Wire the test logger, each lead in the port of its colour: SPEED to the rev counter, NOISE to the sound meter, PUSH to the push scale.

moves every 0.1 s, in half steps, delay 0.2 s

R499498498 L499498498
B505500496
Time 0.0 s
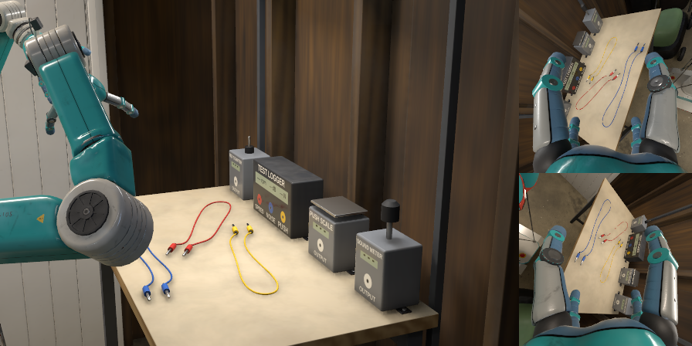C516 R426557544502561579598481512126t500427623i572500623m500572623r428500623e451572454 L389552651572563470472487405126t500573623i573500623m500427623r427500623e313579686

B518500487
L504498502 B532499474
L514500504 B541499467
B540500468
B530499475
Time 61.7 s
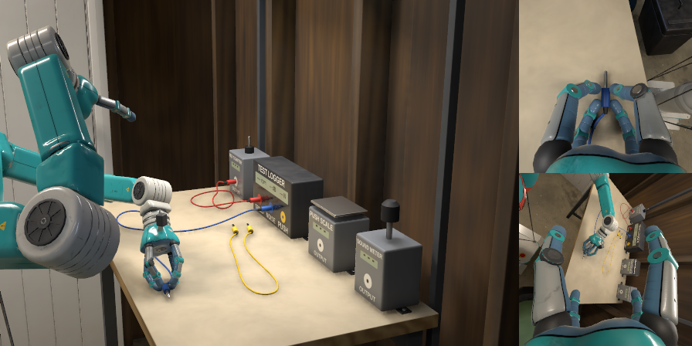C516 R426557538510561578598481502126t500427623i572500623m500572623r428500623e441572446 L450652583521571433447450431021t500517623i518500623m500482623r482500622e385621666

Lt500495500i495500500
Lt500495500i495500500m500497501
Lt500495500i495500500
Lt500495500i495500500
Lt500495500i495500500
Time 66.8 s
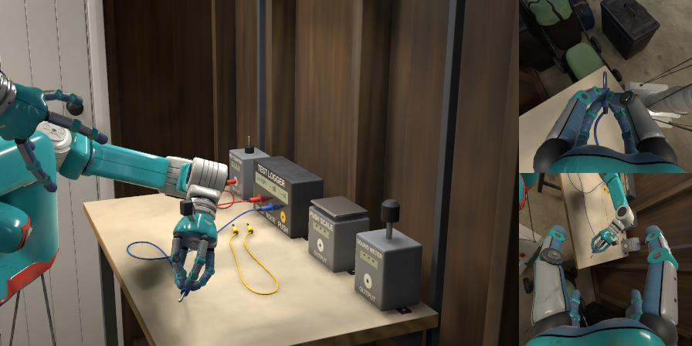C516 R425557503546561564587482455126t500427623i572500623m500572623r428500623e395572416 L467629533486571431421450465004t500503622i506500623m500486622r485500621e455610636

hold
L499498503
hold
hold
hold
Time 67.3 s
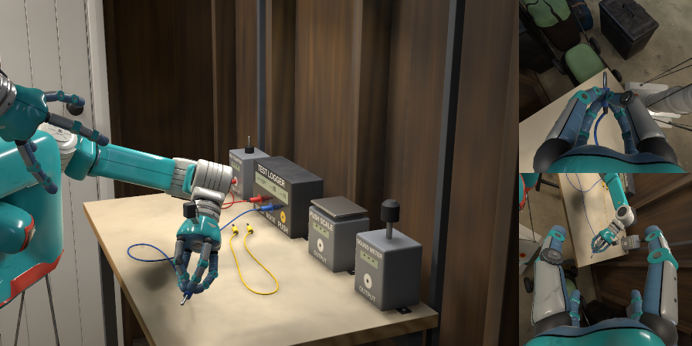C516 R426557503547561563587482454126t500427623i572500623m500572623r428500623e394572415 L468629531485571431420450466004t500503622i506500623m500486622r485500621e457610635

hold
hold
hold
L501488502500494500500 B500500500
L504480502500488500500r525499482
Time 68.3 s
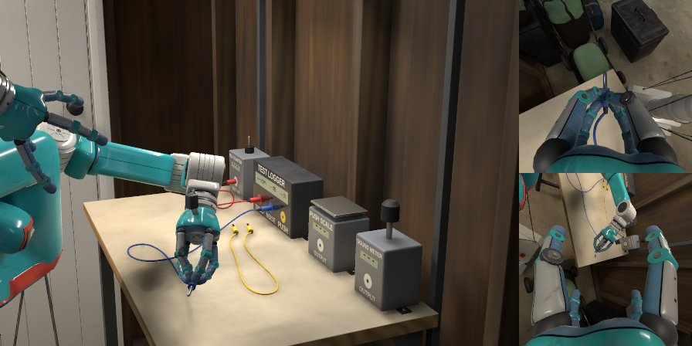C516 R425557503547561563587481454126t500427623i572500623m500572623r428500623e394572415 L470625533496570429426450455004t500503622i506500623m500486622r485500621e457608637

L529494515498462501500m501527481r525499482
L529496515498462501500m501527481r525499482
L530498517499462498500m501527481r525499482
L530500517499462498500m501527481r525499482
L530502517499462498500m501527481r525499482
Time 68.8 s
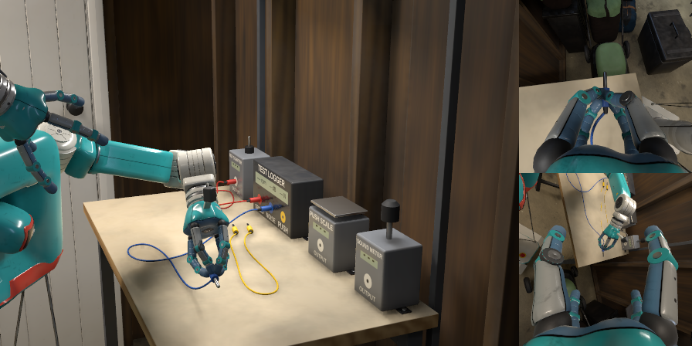C516 R426557503547561563587481454126t500427623i572500623m500572623r428500623e394572415 L479623537520570431446449433004t500503622i506500623m500486622r485500621e456607641

L532502516499462498500m501527481r525499482
L531504514500462500500m501527481r525499482
L532504516500462500500m501527481r525499482
L534504515499462498500m501527481r525499482
L534506515499462498500m501527481r525499482
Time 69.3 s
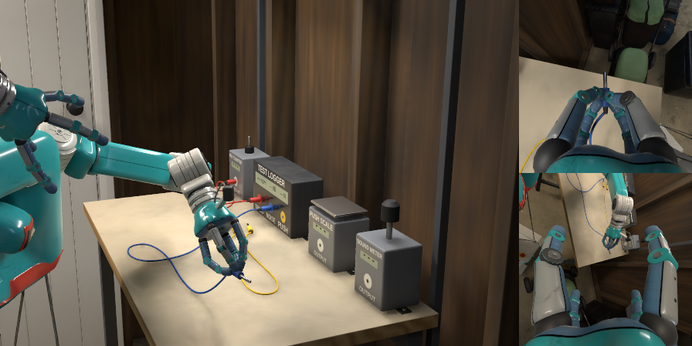C516 R426557503547561563587481454126t500427623i572500623m500572623r428500623e394572415 L489624541544569442473449418004t500503622i506500623m500486622r485500621e456609640

L535508517499462498500m501527481r525499482
L535508517499464498500m501527481r525499482
L535508517499464498500m501527481r525499482
L537508516499462498500m501527481r525499482
L538510518501462497500m501527481r525499482
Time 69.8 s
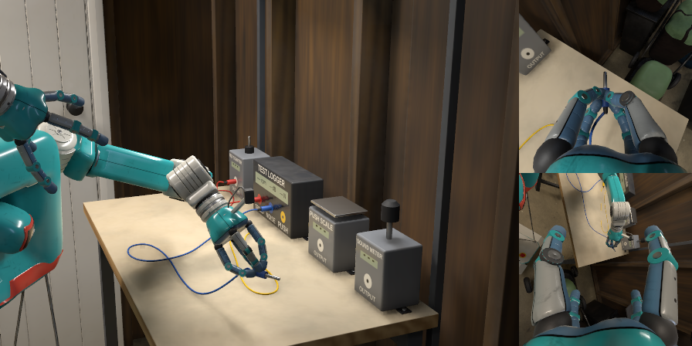C516 R426557503547561563587481454126t500427623i572500623m500572623r428500623e394572415 L499627546562568461503448415004t500503622i506500623m500486622r485500621e456612635

L538512518502462499500m501527481r525499482
L539512517500462500500m501527481r525499482
L539510517499462498500m501527481r525499482e510490473
L540512518501464497500m501527481r525499482e517472477
L543514519501464497500m501527481r525499482e518464476
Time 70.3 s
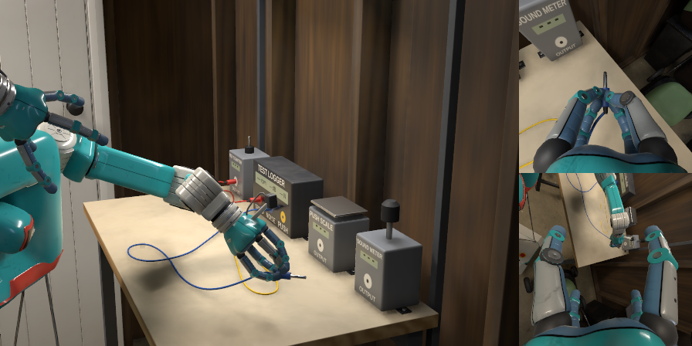C516 R426557503547561563587481454126t500427623i572500623m500572623r428500623e394572415 L511630552573567485533447421004t500503622i506500623m500486622r485500621e458614627

L545514518501462497500m501527481r525499482e518462471
L548516519501462497500m501527481r525499482e517462465
L548518519501464497500t500479484i468500473m501529480r527499481e513466463
L549520521500468500500m501529480r527499481e512466464
L549520521500472500500t500477481i465500468m501532476r530499477e509472463
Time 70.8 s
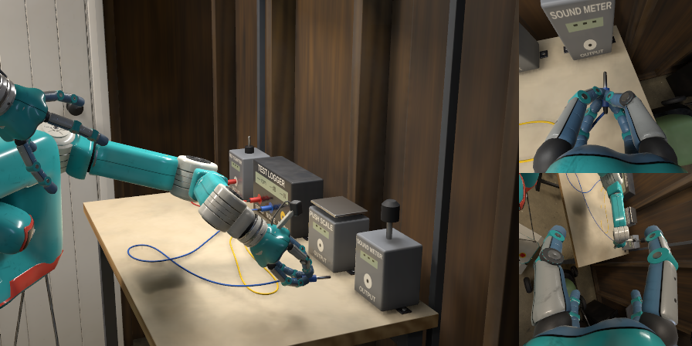C516 R426557503547561563587481454126t500427623i572500623m500572623r428500623e394572415 L524635558575565513557447438004t500503622i506500623m500486622r485500621e463605620

L541518516500484500500t500475478i463500463m501535471r533499473e506478474
L529512511499494498500t500474477i462500460m501536469r534499471e505480488
L514504508t500476479i464500464m501534472r532499474
Lt500481486i470500474m501528481r525499482
Li470500475m501527481r525499483
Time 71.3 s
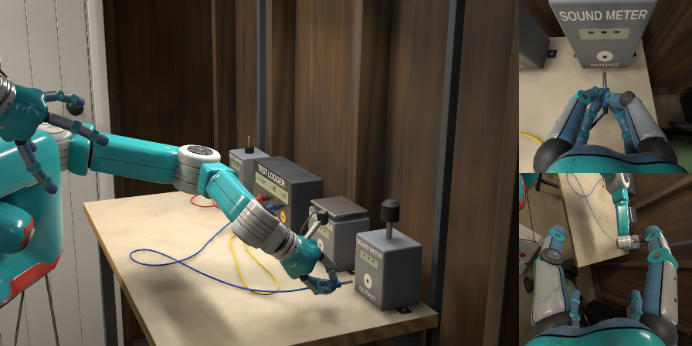C516 R426557503547561563587481454126t500427623i572500623m500572623r428500623e394572415 L536641563571565528569446451003t500502621i506500623m500485622r486500621e465597612

Lm501527481r525499483
L498498501m501527481r525499483
Lm501527481r525498483
L503498501m501527481r525498483
L511498503502502499500m501527481r525498483
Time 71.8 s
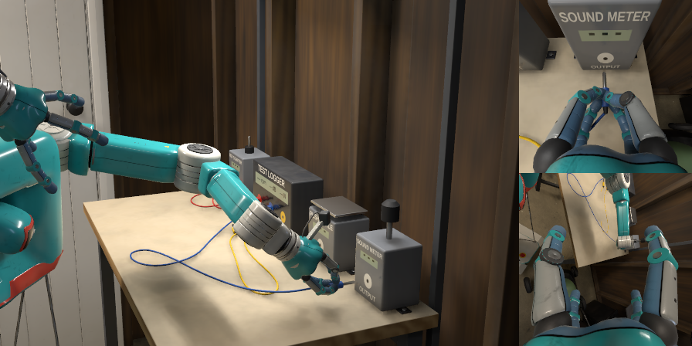C516 R426557503547561563587481454126t500427623i572500623m500572623r428500623e394572415 L536642563571565527568446451003t500502621i506500623m500485622r486500621e465597612

L516500505m502527481r525498483
L518500508m502527481r525498483
L518500508500502500500m502527481r525498483
L516498507m502527481r525498483
L513498506m502527481r525498483
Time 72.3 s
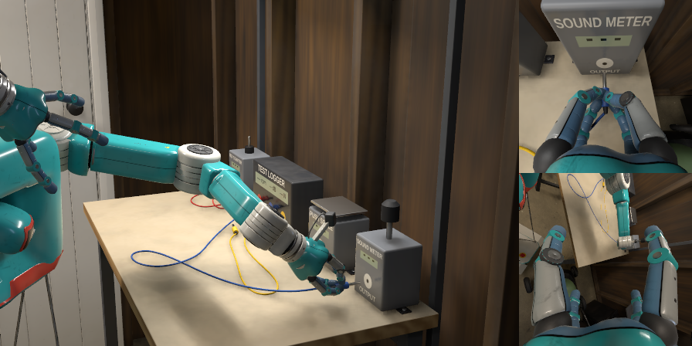C516 R426557503547561563587481454126t500427623i572500623m500572623r428500623e394572415 L540642565571564527568446450003t500502621i506500623m500485622r486500621e465597611

L510496506m502527481r525498483
L506496503m502527481r525498483
L505496502m502527481r525498483
L505498504m502528481r525498483
L502498503m502528481r525498483
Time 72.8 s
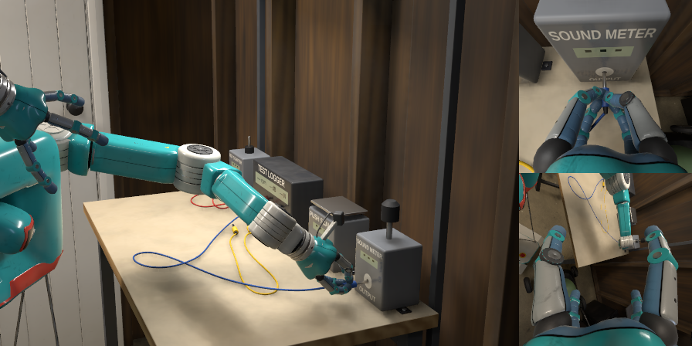C516 R426557503547561563587481454126t500427623i572500623m500572623r428500623e394572415 L544642566572564527567446449003t500502621i506500623m500485622r486500621e465597610

Lm502528481r525498483
Lm502528481r525498483
Lm502528481r525498483
L501498502m502528480r525498482
L506498503m502528480r525498482
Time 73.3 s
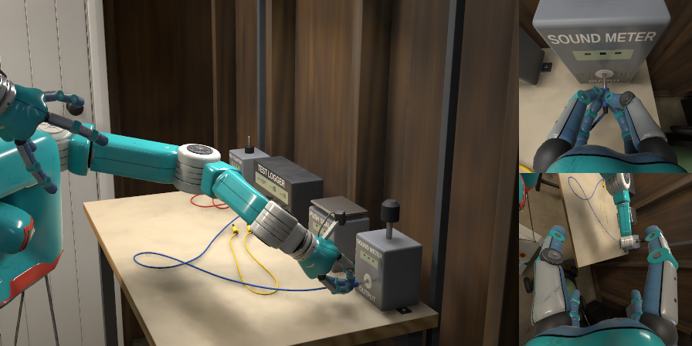C516 R426557503547561563587481454126t500427623i572500623m500572623r428500623e394572415 L544642566572564527567446449003t500502621i506500623m500485622r486500621e465597610

L507498505m502528480r525498482
L507498505m502528480r525498482
L510498506t500480484i468500472m502529478r527498480
L514498508t500478482i465500468m502532475r530498477
L515498510t500476479i463500463m502535470r533498473
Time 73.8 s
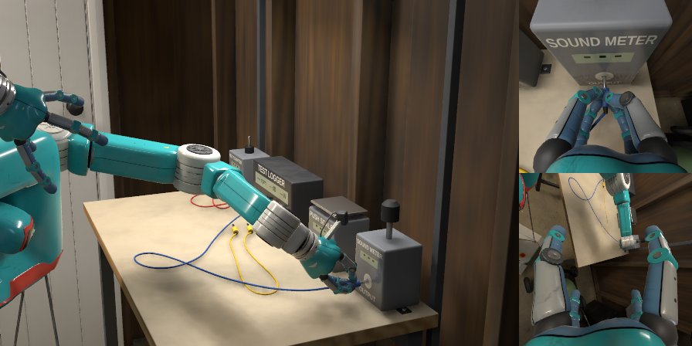C516 R425557503547561563587481454126t500427623i572500623m500572623r428500623e394572415 L546642567572564527567446449003t500502621i506500623m500485622r486500621e465597610

L518498511t500475478i462500460m502537468r534498471
L519498512
L515500510
L518500511
L521500513
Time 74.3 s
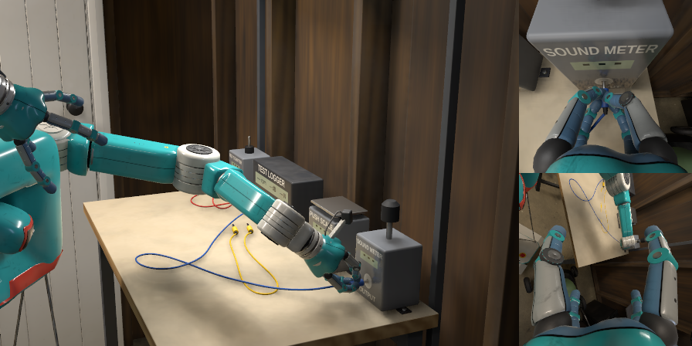C516 R425557503547561563587481454126t500427623i572500623m500572623r428500623e394572415 L548642567571565526567446449003t500501621i506500623m500485622r486500621e465597609

L525502516
L525502516
L528502516t500477479
L528502516
L527504515
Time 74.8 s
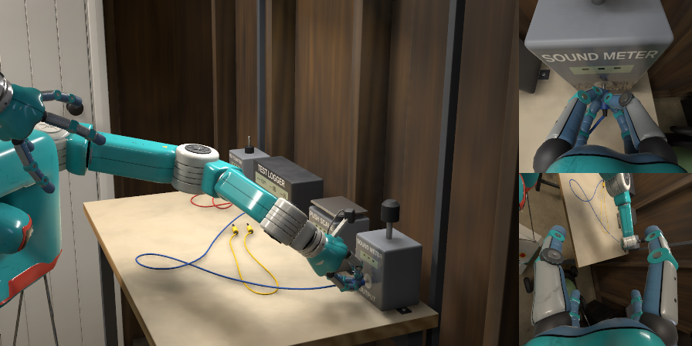C516 R425557503547561563587481454126t500427623i572500623m500572623r428500623e394572415 L549642568571565526568447449002t500500620i506500623m500484622r487500621e465597608

L522504515
L521502513
hold
hold
L502502503
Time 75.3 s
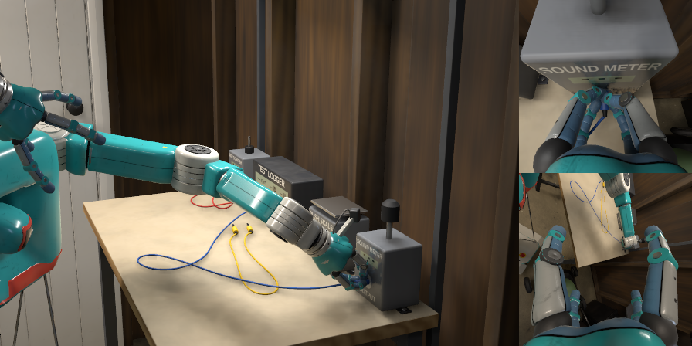C516 R425557503547561563587481454126t500427623i572500623m500572623r428500623e394572415 L551642569571565526568447449002t500499620i506500623m500484622r487500621e465597607

hold
L504502502500500500500
hold
hold
hold
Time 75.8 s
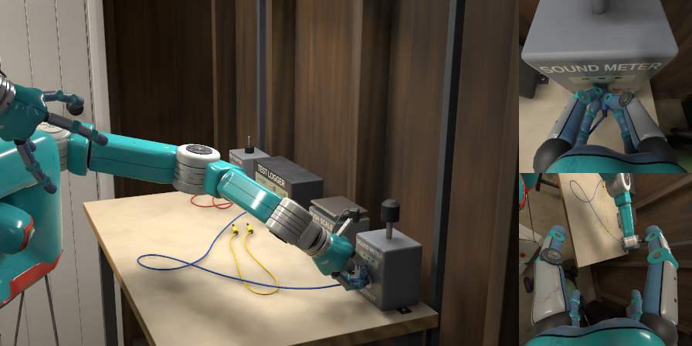C516 R425557503547561563587481454126t500427623i572500623m500572623r428500623e394572415 L551642569571565526567447449002t500499620i506500623m500484622r487500621e465596607

L500502504501498497500
L498502504
hold
L498502504
hold
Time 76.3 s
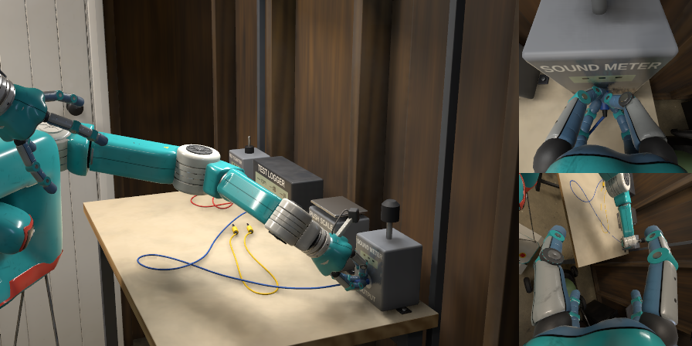C516 R426557503547561563587481454126t500427623i572500623m500572623r428500623e394572415 L551642569572564527567446449002t500500620i506500623m500484622r487500621e465597608

hold
L498498501500500500500
hold
hold
hold
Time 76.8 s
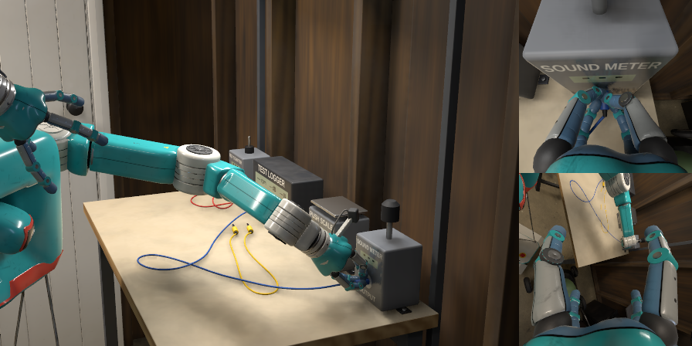C516 R426557503547561563587481454126t500427623i572500623m500572623r428500623e394572415 L551642569572564527567446449002t500499620i506500623m500484622r487500621e465597608

Lt500478480i463500462m500537469r532500472
L498500501t500490490i475500478m500527482r523500484
L498502504t500509500i499500495m500508496r505500497
Lt500519503i514500501m500496501r493500502
Lt500520503i515500502m500494501r492500502
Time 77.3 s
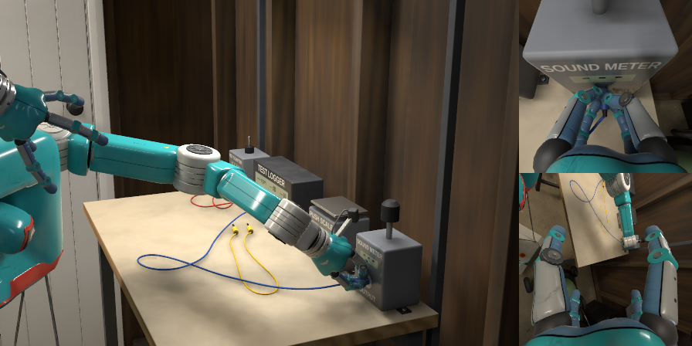C516 R426557503547561563587481454126t500427623i572500623m500572623r428500623e394572415 L551642569572564527567446449002t500500620i506500623m500484622r487500621e465597608

Lm500494501r491500502
Lt500508502i511500502m500495501r493500502
Lt500506502i509500502m500499500r498500500
Lt500506503i510500502r501500500
Lt500506503m500501500
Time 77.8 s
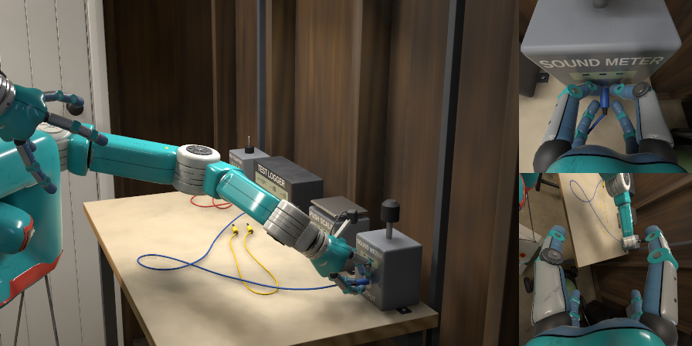C516 R426557503547561563587481454126t500427623i572500623m500572623r428500623e394572415 L551642569572564527567446449026t500517621i516500622m500478623r478500623e465597608

L502496503t500507503i509500503m500501500
L501496502t500507503i509500503
L498496501t500507503
L496494500i508500503
L494492501
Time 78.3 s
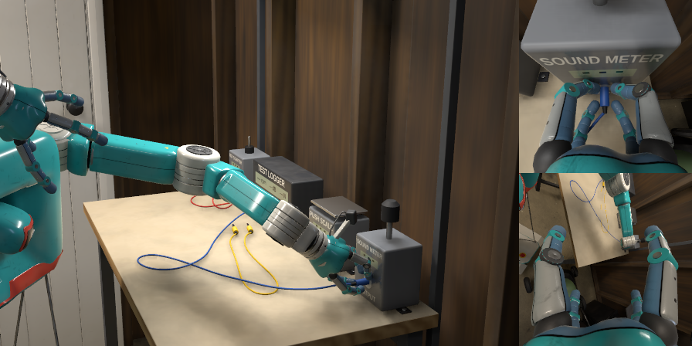C516 R425557503547561563587481454126t500427623i572500623m500572623r428500623e394572415 L550643568572564527567446449027t500519622i520500622m500479623r479500623e465597608

hold
Li502500501
Lt500501500
Lt500499500i500500501
L497492499i499500500
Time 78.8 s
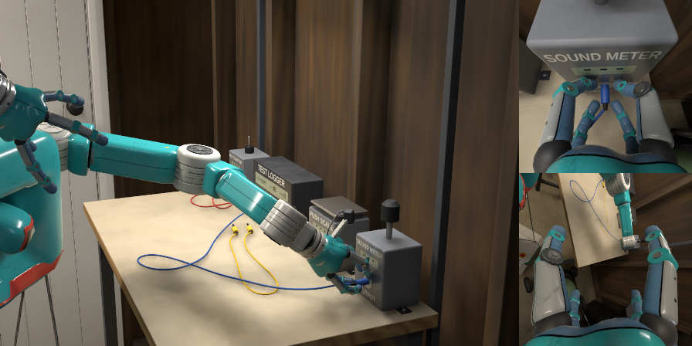C516 R426557503547561563587481454126t500427623i572500623m500572623r428500623e394572415 L549642568572564527567446449032t500524625i525500624m500479623r479500623e465597609

L487482498
L469468499500498500500t500504499i504500499m500495500r494500500
L450452510500496500500t500507499i506500499m500491500r491500500
L435444523500490500500t500506499m500492500r492500500
L428446543499480503500
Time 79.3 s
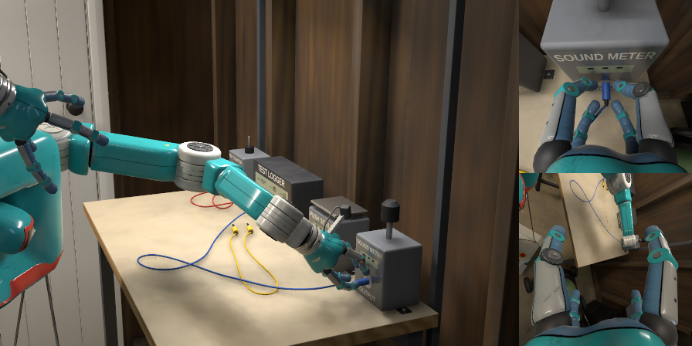C516 R426557503547561563587482454126t500427623i572500623m500572623r428500623e394572415 L546639568572564527567446450032t500524624i524500624m500478623r478500623e466595611

L425454559499472503500e496464550
L429464570498466501500e496448546
L433472580499462503500e492438546
L435480585499460503500e490448543
L441486586499460503500e486452545
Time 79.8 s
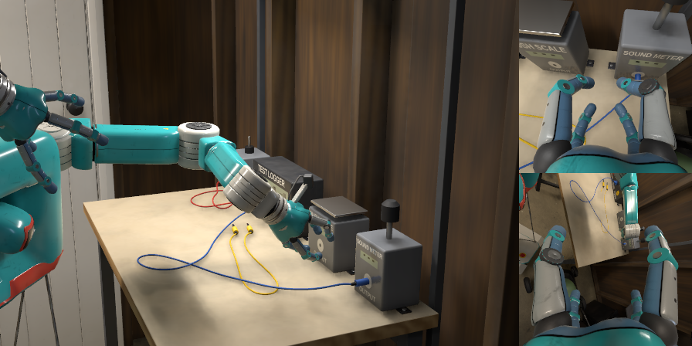C516 R426557503547561563587481454126t500427623i572500623m500572623r428500623e394572415 L527627581565565540576446464046t500530623i530500624m500470623r470500623e465585625

Re499502498 L445494589499460503500e483450542
L448492587498460501500e481448539
L449498589498462501500e476448539
L453500591499462503500e475456537
L455504590498460504500e473476545
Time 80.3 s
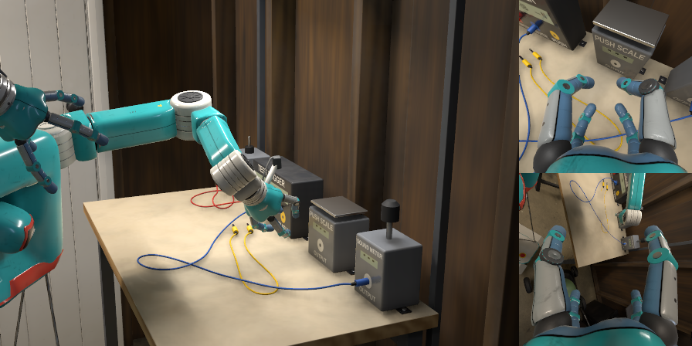C516 R426557503547561563587482454126t500427623i572500623m500572623r428500623e394572415 L512624602547567558585447492046t500530623i530500624m500470623r470500623e460571637

L456506592498460501500e473486545
L457512594498462501500e469488547
L460514592497462499500
L461518593498462501500
L463524597498462501500
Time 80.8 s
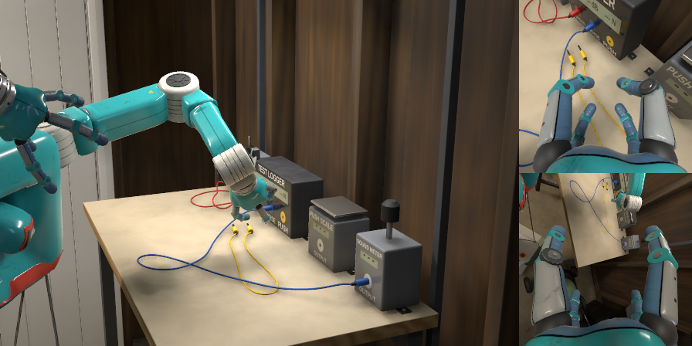C516 R426557503547561563587481454126t500427623i572500623m500572623r428500623e394572415 L497627630520569570581449528046t500530623i530500624m500470623r470500623e452564650

L465530596497464499500
L470536593497466499500
L478544584498472501500
L487546567498480501500
L494538542
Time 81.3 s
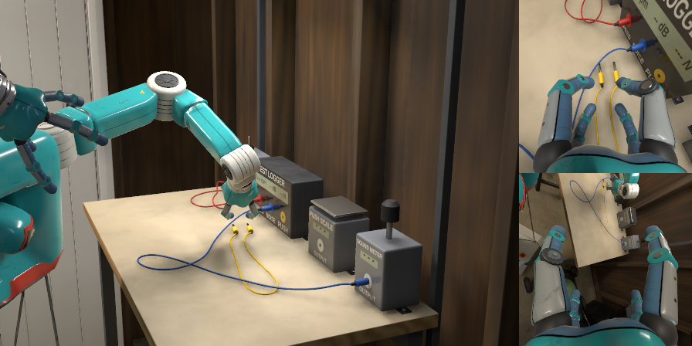C516 R426557503547561563587481454126t500427623i572500623m500572623r428500623e394572415 L486635656494571571566450555046t500530623i530500624m500470623r470500623e442566663

L499526523
L500512509
hold
hold
L497504502t500498500i497500500m500502500r502500500
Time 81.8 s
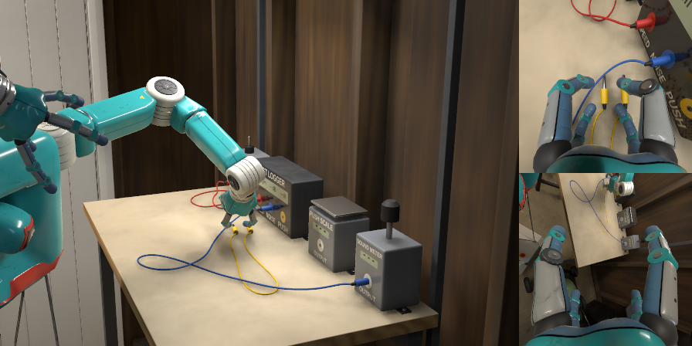C516 R426557503547561563587481454126t500427623i572500623m500572623r428500623e394572415 L485644666488571569561451561046t500530623i530500624m500470623r470500623e441569665

L496512505499498498500t500494500i494500500m500505500r505500500
L497522506r505500500
L496526505t500494500i494500500m500505500r505500500e509506492
L497524502502500499500t500499499i498500499m500501499r502500499
L498520501t500493497i489500495m500510496r510500496
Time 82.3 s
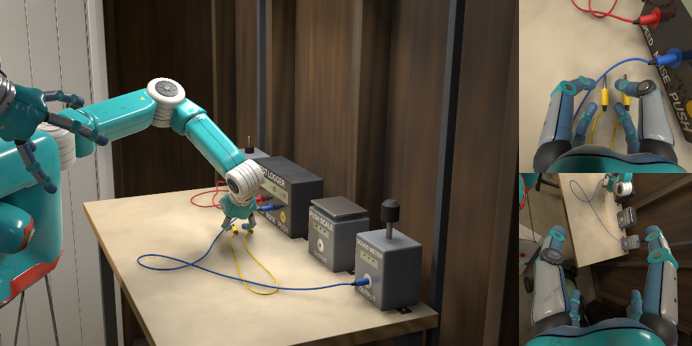C516 R426557503547561563587481454126t500427623i572500623m500572623r428500623e394572415 L484647667488571569561450562038t500525623i526500624m500474623r474500623e441571665

L498514501t500496500i496500500m500503500r503500500
L498510501i497500501m500502501r503500501
L497508502t500498501i499500502m500501502r501500502
L497510502t500496500i496500500m500502501r502500501
Lt500495500i495500500m500502501r503500501
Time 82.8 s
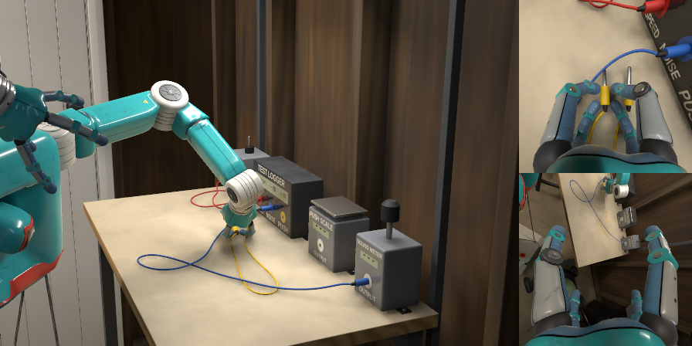C516 R425557503547561563587481454126t500427623i572500623m500572623r428500623e394572415 L484652667488571570560449562025t500519623i519500623m500481622r481500622e443572664

Li495500500m500497501r498500501
Lt500496500i495500500
L494508506t500496500i495500500
Lt500496500i495500500
Lt500496500i495500500
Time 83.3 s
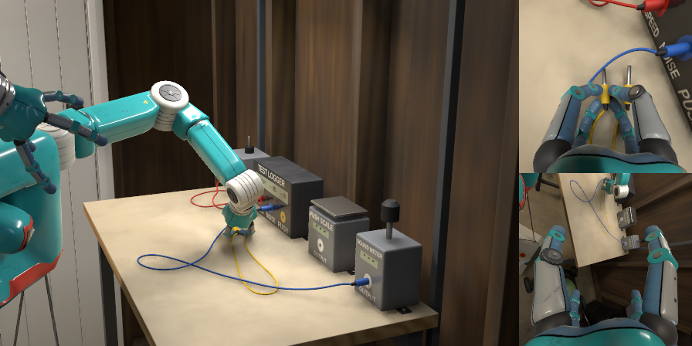C516 R425557502547561563587481454126t500427623i572500623m500572623r428500623e394572415 L484652667489571569560449562018t500514623i514500623m500483622r483500623e443572664

Lt500496500i494500500
Lt500496500i494500500
Lt500495500i493500501
Lt500495500i499500499
Lt500494499
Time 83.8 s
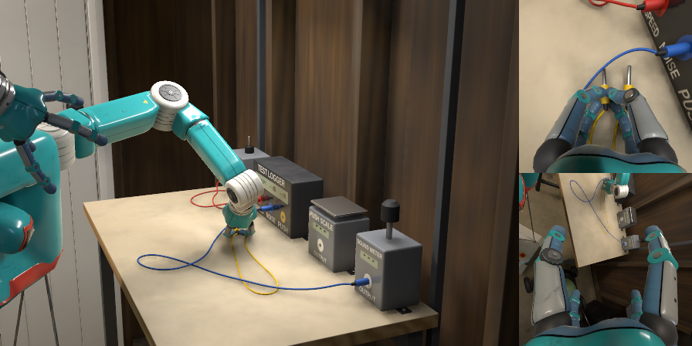C516 R425557502547561563587481454126t500427623i572500623m500572623r428500623e394572415 L484652667489571569560449562012t500508623i508500624m500483622r483500622e443572664

Lt500492495i485500493m500506498r508500497
Lt500492495i483500495m500507498
Li484500495
hold
L496510505499500503500i485500493
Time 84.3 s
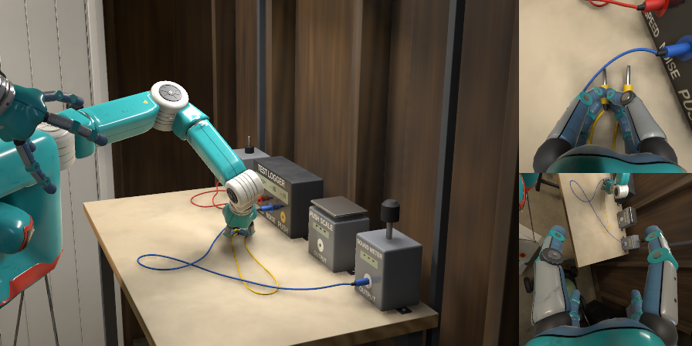C516 R425557502547561563587481454126t500427623i572500623m500572623r428500623e394572415 L484652667489571570560449562009t500506624i507500626m500483622r483500622e443572664

hold
hold
hold
hold
L497508506t500494496i486500493m500504498r507500497
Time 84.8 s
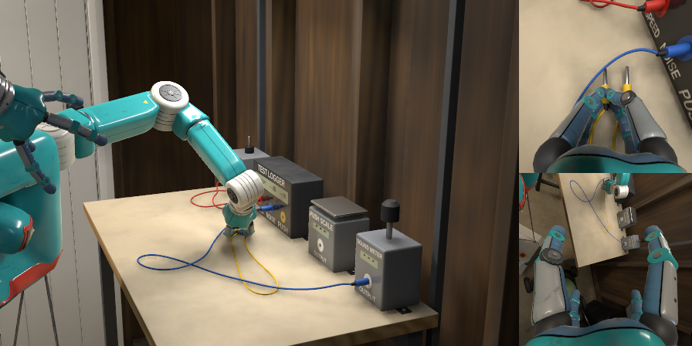C516 R425557502547561563587481454126t500427623i572500623m500572623r428500623e394572415 L484652667488571570560449562008t500506624i506500627m500485622r483500622e443572664

L497506506t500501498i496500496m500501499r503500498
L496504505t500511500i510500498m500496501r498500500
L496500505t500515500i518500499m500494502r495500501
L496496505i517500496m500494501
L498490504t500503500i507500498m500499501r499500502
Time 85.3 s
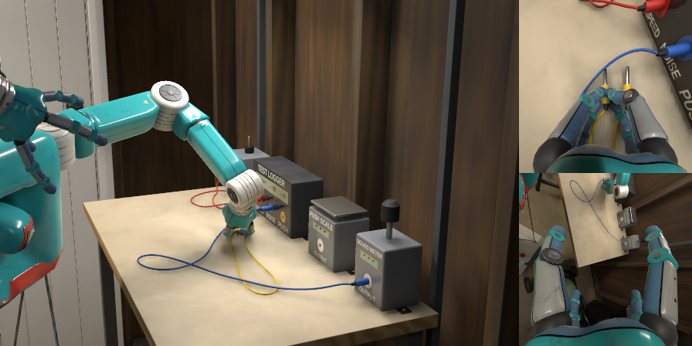C516 R425557503547561563587481454126t500427623i572500623m500572623r428500623e394572415 L484652667488571570560449562012t500509623i507500626m500483622r483500622e443572664

L499482503t500507500i509500499m500492501r491500501
L498474501t500510500i510500500m500491500r487500500
L498472501i509500500r490500500
L498474501t500505500r495500500
L500482500
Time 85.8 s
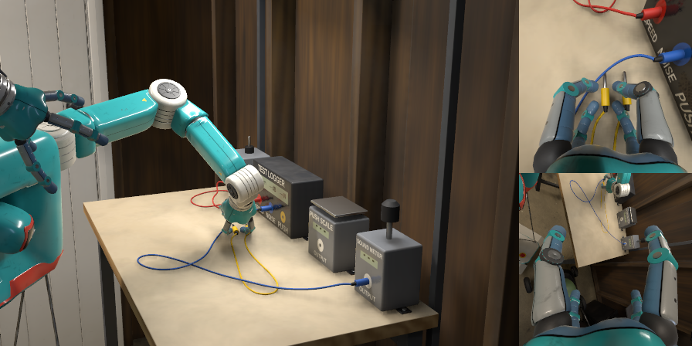C516 R426557503547561563587481454126t500427623i572500623m500572623r428500623e394572415 L484649668488571569560450562036t500525623i524500623m500475624r475500623e442571665

L500490500
hold
hold
hold
L498504501500498500500t500494500i495500500m500505500r506500500
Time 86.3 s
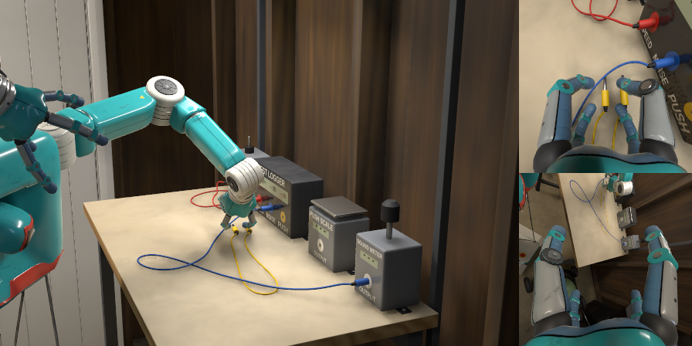C516 R426557503547561563587481454126t500427623i572500623m500572623r428500623e394572415 L484645668488571569560450562046t500530623i530500623m500470623r470500623e441569666

L498512504500496500500
L498512504t500494500m500505500r506500500
L498510504500498500500t500496500i495500500m500505500r505500500
L498512501500498500500t500496499i495500499m500505499r506500498
L500516500t500489495i485500494m500514494r515500493
